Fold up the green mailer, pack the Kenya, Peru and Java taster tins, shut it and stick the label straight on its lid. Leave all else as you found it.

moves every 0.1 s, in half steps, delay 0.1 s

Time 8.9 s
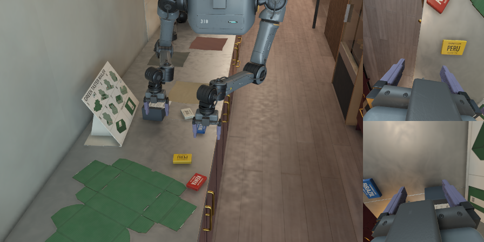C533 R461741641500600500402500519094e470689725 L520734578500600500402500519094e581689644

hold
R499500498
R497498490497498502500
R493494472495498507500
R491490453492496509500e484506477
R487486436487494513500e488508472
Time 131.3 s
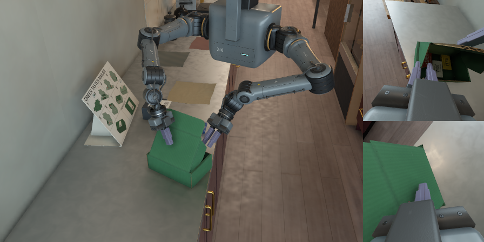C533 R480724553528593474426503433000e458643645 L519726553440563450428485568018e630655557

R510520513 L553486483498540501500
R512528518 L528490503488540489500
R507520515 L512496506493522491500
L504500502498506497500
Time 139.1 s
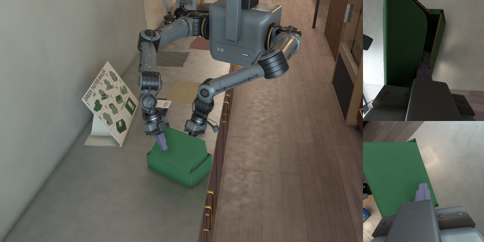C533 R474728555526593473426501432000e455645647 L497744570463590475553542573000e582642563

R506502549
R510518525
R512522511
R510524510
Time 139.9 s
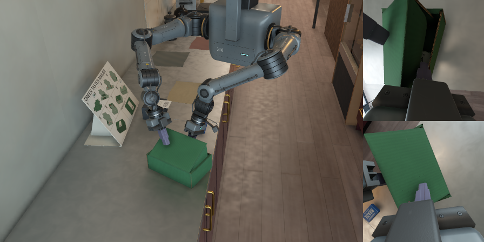C533 R476734564527593474425503435000e449649654 L498743571460587472552547571000e582641563

R507530505 L527466534484500512500
R504530505 L533466545495500504500
R501530504 L536458548511500491500e511462501
R501524502e503504498 L537454550522500483500e514454502
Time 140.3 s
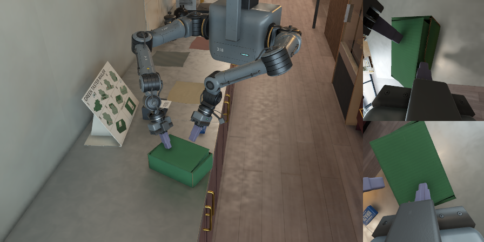C533 R477739565527593474425504434000e449652654 L505735580458585469551551569000e585636563

R500516500 L534448549528500480500e517458502
R499514498 L536450548528500480500e520462502
L524470530517500486500
hold
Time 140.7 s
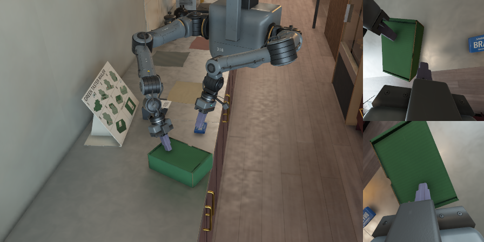C533 R477741565527593474425504434000e449652654 L511725588468593483556533576000e588629563

L501500502
hold
R498500501 L500500500498502501540
R498452501 L493502501489514512500
R494400502500504500500 L487502503480526523500
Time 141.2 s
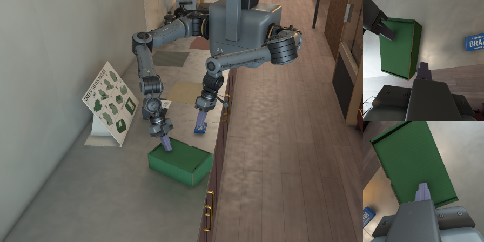C533 R477741565527593474425504434000e449652654 L511725589469594484557532576000e589628563

R467404516498522501500 L484502500474530528500
R440442537498540501500 L483502501472532530500
R423478551498550501500e448490580 L482502507475534530500
R414498553496556501500e454500580 L484500505475532530500e555538482
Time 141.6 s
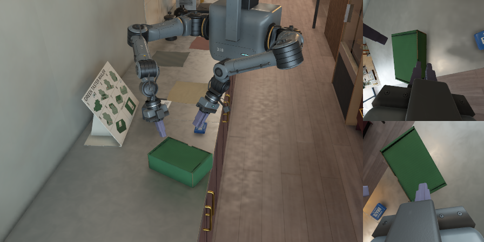C533 R470723569522593469415503447000e442644663 L508725589447582478563556554022e594632560

R414506553497558500500 L487498503475532530500e556538483
R414508556498558501500 L487500506475532530500
R412508557497558502500 L487500506475532530500
R418508555497552502500 L487498506474530528500
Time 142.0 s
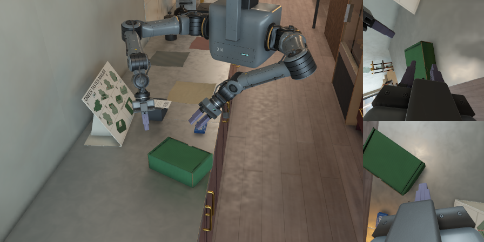C533 R449723583503592460400501495000e432646684 L504726590423561481556579523040e609644556

R451506534498532501500 L491496502484518518500e530546496
R485502510 L497498500493506508500e516524498
Re500494497 L499498498
hold
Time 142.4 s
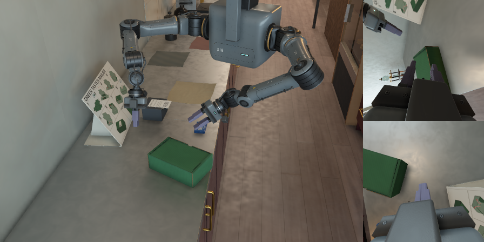C533 R440725589494591459401500514000e431647689 L503725591415550483549587509040e612649556

R499498498500500500500
B499500499
B494498492
B485495478
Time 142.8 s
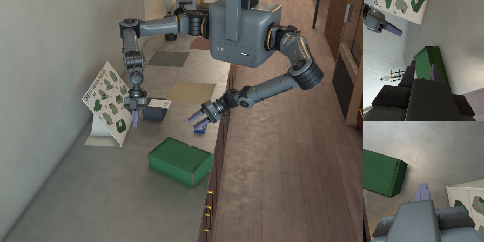C533 R440724589494591459401500515000e431646689 L503725591415550484549587509040e612649556

B474491461
B464489448
B457488439
B454487434
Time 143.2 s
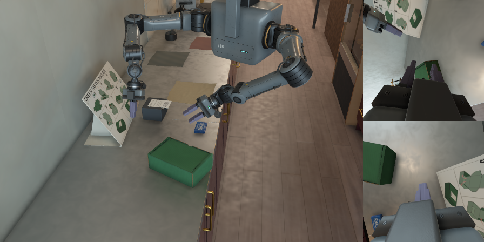C533 R433724614490591460403500525000e436646714 L496725609414550493550587503040e601649563

B453487432
B456488436
B461489444
B469491455
